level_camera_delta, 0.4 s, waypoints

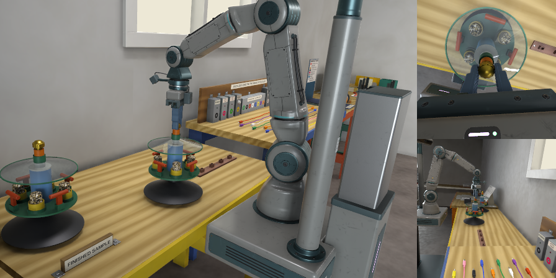R -84 311 1153, 1 100 0, 22 0 98, 27. Base. Camera 570, 2 29 96, 100 -7 0

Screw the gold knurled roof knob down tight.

R498500501500569501490 B500500500
